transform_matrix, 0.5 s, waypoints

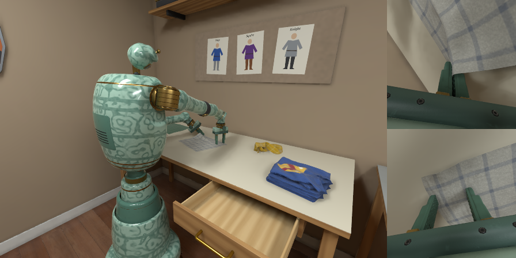R 633 -170 813, 0 -1 -100, -89 45 0, 50. L 676 34 824, 48 -51 -71, -20 73 -65, 2. Base. Camera -503 -886 1320, 72 63 -29, 65 -76 -1
right matrix: -0.448 -0.894 -0.002 0.633 -0.894 0.448 -0.005 -0.170 0.006 -0.001 -1.000 0.813; gripper: 0.050
left matrix: -0.854 -0.198 0.481 0.676 -0.457 0.729 -0.510 0.034 -0.250 -0.655 -0.713 0.824; gripper: 0.002
base: 0.000 0.000 0.000

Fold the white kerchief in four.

right matrix: -0.448 -0.894 -0.003 0.633 -0.894 0.448 -0.007 -0.171 0.008 -0.001 -1.000 0.812
left matrix: -0.850 -0.205 0.485 0.676 -0.464 0.728 -0.505 0.034 -0.250 -0.655 -0.714 0.824; gripper: 0.008
